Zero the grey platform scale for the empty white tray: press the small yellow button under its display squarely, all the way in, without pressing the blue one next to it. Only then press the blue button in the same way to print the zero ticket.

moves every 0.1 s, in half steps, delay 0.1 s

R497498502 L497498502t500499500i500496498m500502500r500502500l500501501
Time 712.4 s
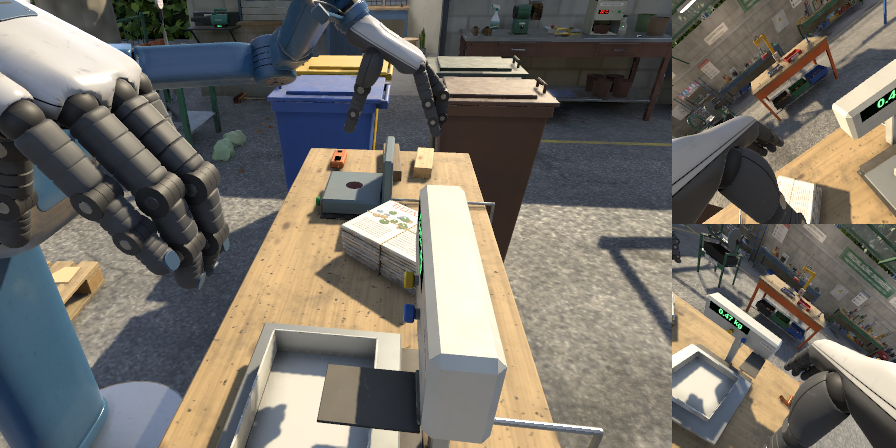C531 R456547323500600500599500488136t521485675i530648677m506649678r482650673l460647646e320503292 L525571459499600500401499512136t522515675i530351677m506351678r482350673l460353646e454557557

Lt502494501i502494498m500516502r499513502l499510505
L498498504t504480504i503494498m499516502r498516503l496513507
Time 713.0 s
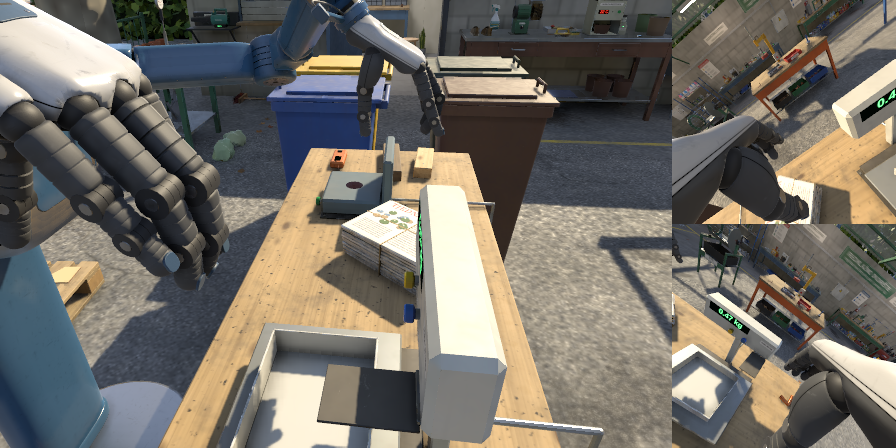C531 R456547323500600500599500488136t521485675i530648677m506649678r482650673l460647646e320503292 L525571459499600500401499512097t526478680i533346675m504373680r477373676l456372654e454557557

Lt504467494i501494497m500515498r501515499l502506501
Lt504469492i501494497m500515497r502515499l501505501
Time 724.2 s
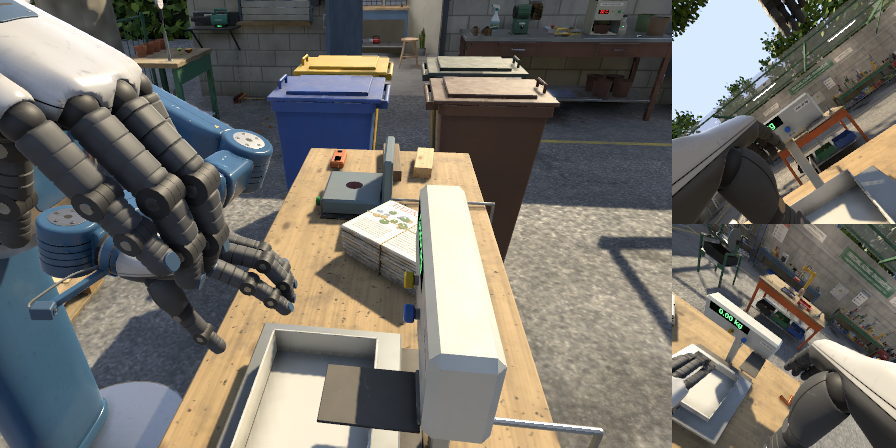C531 R456547323500600500599500488136t521485675i530648677m506649678r482650673l460647646e321502293 L466613370564577492424564509126t521507677i530359679m506360678r482360673l460360650e444596484

Lt500507498i500493498m500492500r500492500l500493496
hold
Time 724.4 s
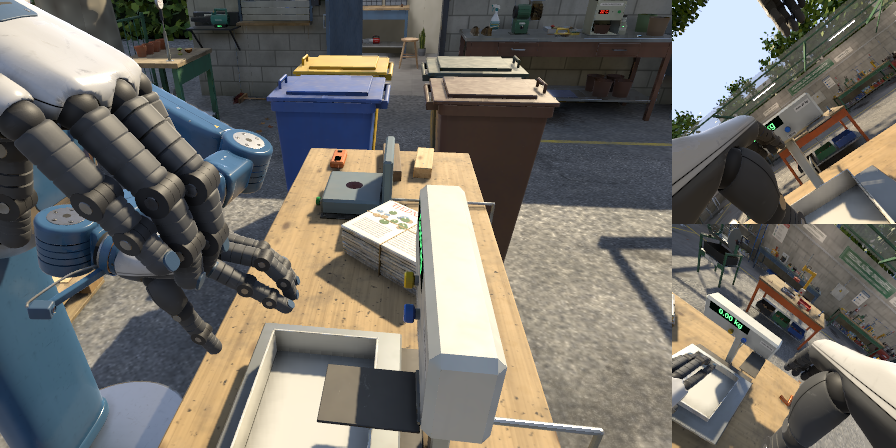C531 R456547323500600500599500488136t521485675i530648677m506649678r482650673l460647646e321502293 L466613370564577492424564509136t521513676i530356679m506353678r482353673l461358648e444596484

hold
hold
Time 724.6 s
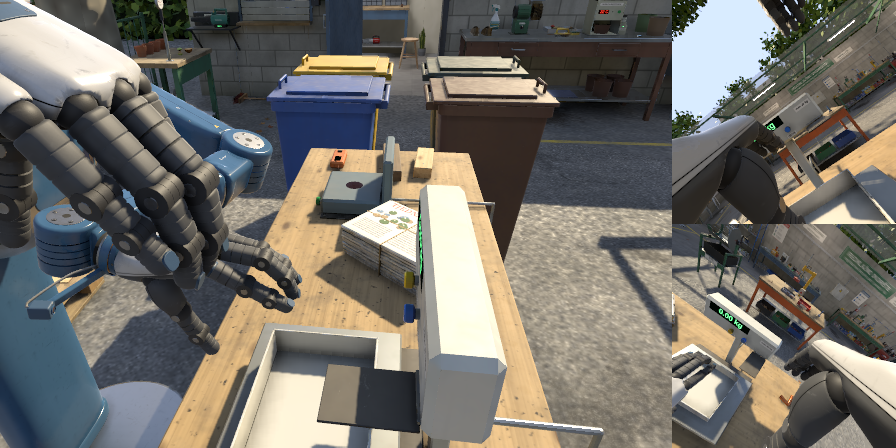C531 R456547323500600500599500488136t521485675i530648677m506649678r482650673l460647646e320502293 L466613370564577493424564509136t521515675i530356678m506351678r482350673l461356647e444596483

hold
hold
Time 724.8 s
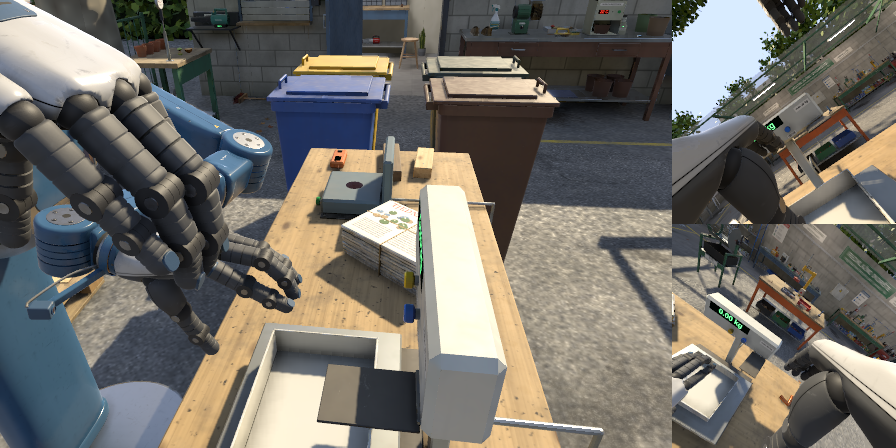C531 R456547323500600500599500488136t521485675i530648677m506649678r482650673l460647646e320502293 L466613370564577493424564509136t521516675i530356678m506351678r482350673l461356647e444596483

hold
hold
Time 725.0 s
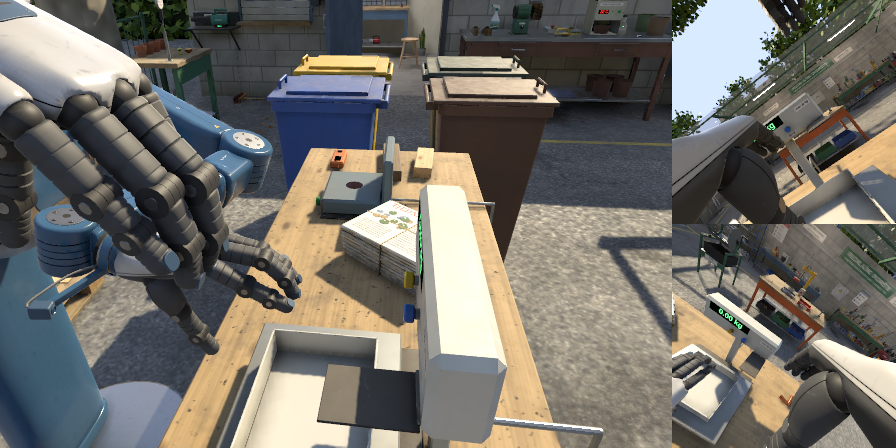C531 R456547323500600500599500488136t521485675i530648677m506649678r482650673l460647646e320502293 L466613370564577493424564509136t521516675i530356678m506351678r482350673l461356647e444596483

hold
hold
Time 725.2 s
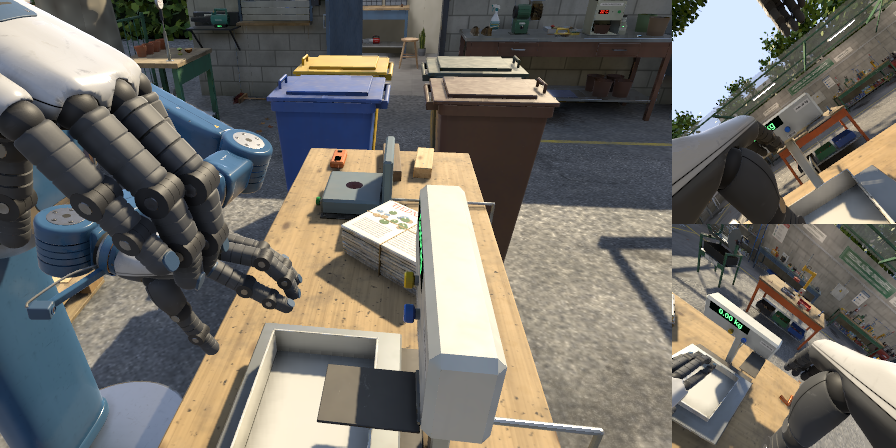C531 R456547323500600500599500488136t521485675i530648677m506649678r482650673l460647646e320502293 L466613370564577493424564509136t521516675i530356678m506351678r482350673l461356647e444596483

hold
hold
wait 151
done
